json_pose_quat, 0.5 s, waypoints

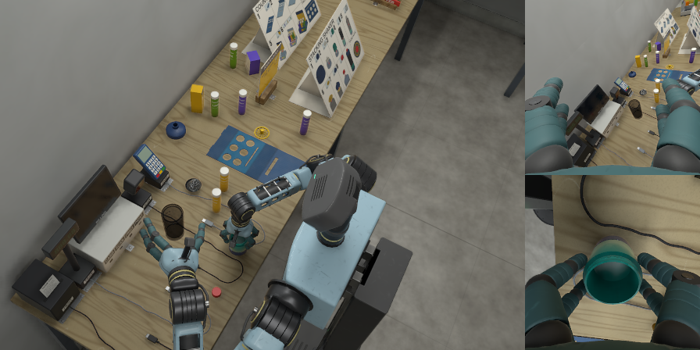R 343 -96 66, 0 0 -100, 97 22 0, 57, tips 18 -37 131, 19 37 131, -19 38 131, -19 -37 131. L 379 190 575, 65 -71 -29, -76 -55 -35, 112, tips 19 66 131, 19 -66 131, -19 -66 131, -19 66 131. Base. Camera -11 645 1737, 20 -51 -84, -88 -48 7
{"right": {"position": [0.343, -0.096, 0.066], "rotation": [0.001, -0.623, -0.782, 0.000], "gripper": 0.057, "thumb": [0.018, -0.037, 0.131], "index": [0.019, 0.037, 0.131], "middle": [-0.019, 0.038, 0.131], "ring": [-0.019, -0.037, 0.131]}, "left": {"position": [0.379, 0.190, 0.575], "rotation": [0.134, 0.661, -0.456, 0.580], "gripper": 0.112, "thumb": [0.019, 0.066, 0.131], "index": [0.019, -0.066, 0.131], "middle": [-0.019, -0.066, 0.131], "ring": [-0.019, 0.066, 0.131]}, "base": [0.000, 0.000, 0.000]}

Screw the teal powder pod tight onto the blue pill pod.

{"right": {"position": [0.343, -0.096, 0.058], "gripper": 0.035, "thumb": [0.019, -0.008, 0.123], "index": [0.019, -0.004, 0.116], "middle": [-0.019, -0.003, 0.117], "ring": [-0.019, 0.003, 0.117]}, "left": {"position": [0.378, 0.191, 0.575]}}
